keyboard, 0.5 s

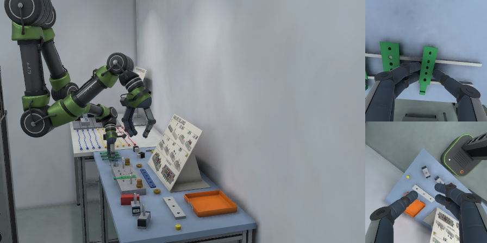R -147 309 1284, -1 100 0, -89 -1 46, 31, tips 0 -24 145, 12 24 147, -12 24 146. L -387 636 2060, 0 100 0, 30 0 -95, 22, tips 0 20 145, 12 -18 146, -12 -20 146. Base. Camera 1453, 0 21 98, 100 0 0

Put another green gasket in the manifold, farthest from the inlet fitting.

L> r9 x1
